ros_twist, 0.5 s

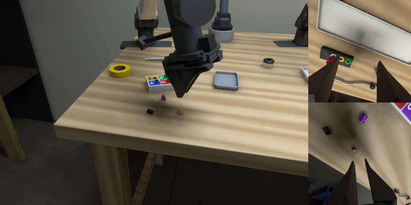R 523 -192 56, 15 26 -95, -84 53 1, 21. L 399 296 112, 7 -5 -100, 2 100 -5, 75. Camera 1003 -233 331, -84 -4 -54, -3 100 -1

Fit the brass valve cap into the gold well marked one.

right_twist: {linear: {x: 0.013, y: 0.005, z: -0.032}, angular: {x: 0.01, y: -0.02, z: 0.02}}
right_gripper: {position: 0.021}
left_twist: {linear: {x: 0.000, y: 0.000, z: 0.000}, angular: {x: 0.00, y: 0.00, z: 0.00}}
left_gripper: {position: 0.075}
